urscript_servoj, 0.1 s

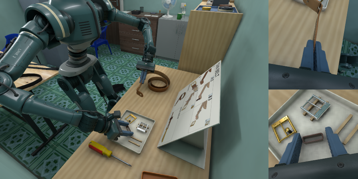R joints 33 70 -67 92 -57 21 -66, 476 -316 19, 53 54 -65, 72 -70 0, 47. L joints 69 34 -95 97 -79 32 -40, 440 -26 95, 3 -76 -65, -100 -5 1, 3. Torso joints 435. Base. Camera 650 -655 568, -30 72 -63, 92 38 -1
servoj([0.5793, 1.2232, -1.1705, 1.6038, -0.9947, 0.3661, -1.1606]) # right
rq_move(147) # right
servoj([1.1971, 0.6004, -1.6559, 1.6965, -1.3849, 0.5661, -0.7047]) # left
rq_move(249) # left
set_torso([0.435])
set_base([0.000, 0.000, 0.0000])

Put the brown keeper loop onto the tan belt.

servoj([0.5796, 1.2227, -1.1705, 1.6030, -0.9946, 0.3668, -1.1608]) # right
rq_move(239) # right
rq_move(255) # left
